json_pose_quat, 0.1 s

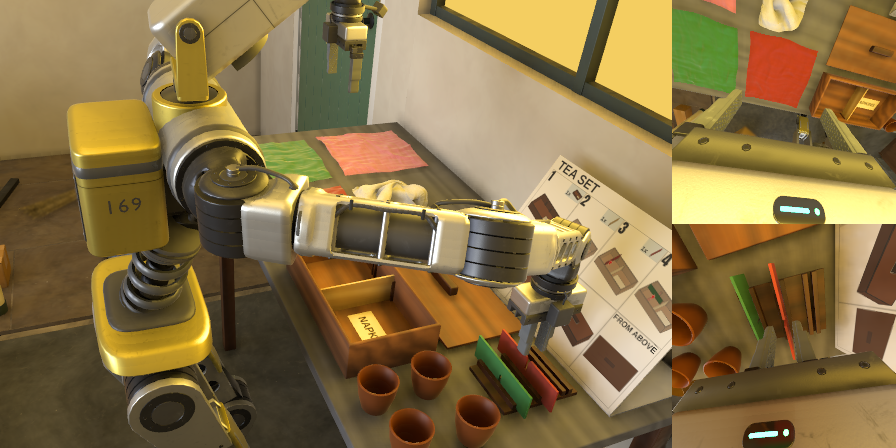R 542 -260 88, 0 -1 -100, 100 -2 0, 24. L 418 338 352, 0 0 -100, 0 -100 0, 110. Base. Camera -100 -850 803, 34 77 -53, 93 -37 7
{"right": {"position": [0.542, -0.260, 0.088], "rotation": [0.001, 0.713, 0.701, -0.003], "gripper": 0.024}, "left": {"position": [0.418, 0.338, 0.352], "rotation": [0.000, -1.000, 0.000, 0.000], "gripper": 0.110}, "base": [0.000, 0.000, 0.000]}

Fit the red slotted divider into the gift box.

{"right": {"position": [0.542, -0.260, 0.085]}}
